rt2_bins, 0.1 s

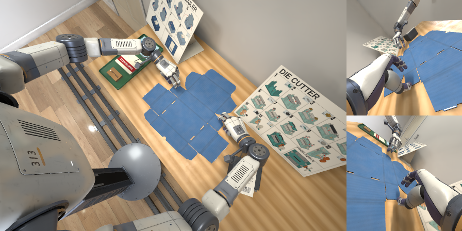R 619 -211 47, 13 40 -90, 28 86 43, 41, tips 15 19 124, 24 75 125, 6 75 125, -10 40 66, -21 39 60. L 574 121 48, 4 -42 -91, -10 90 -42, 42, tips 15 -18 124, 24 -75 125, 6 -75 125, -10 -40 66, -21 -39 59. Base. Camera 345 -238 798, 15 28 -95, 77 -64 -7

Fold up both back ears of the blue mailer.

0 128 128 123 128 128 128 145 128 128 128 128 128 128 128 128 128 128 128 128 128 128 128 128 128 122 128 128 128 143 128 128 128 128 128 128 128 128 128 128 128 128 128 128 128 128 128 128
